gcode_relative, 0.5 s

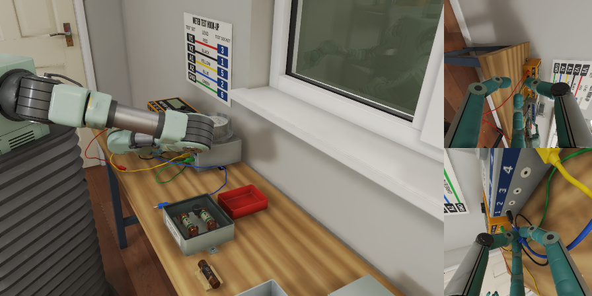R 467 -213 824, 88 9 -47, -46 40 -79, 4, tips 0 -6 143, 12 3 145, -11 4 145. L 566 302 880, 71 -56 -42, 57 11 82, 28, tips 0 22 146, 19 -11 146, -19 -11 147. Base. Camera -488 -932 1397, 81 39 -45, 43 -90 0

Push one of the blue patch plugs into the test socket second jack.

T1 G91 G1 X27.2 Y-2.5 Z-10.9 A1.2 B1.8 C-18.4 S2.1
T1 M100 (middle) 0.0 -0.3 1.0
T2 G91 G1 X0.1 Y0.4 Z-0.2 A0.0 B0.0 C0.0 S27.8
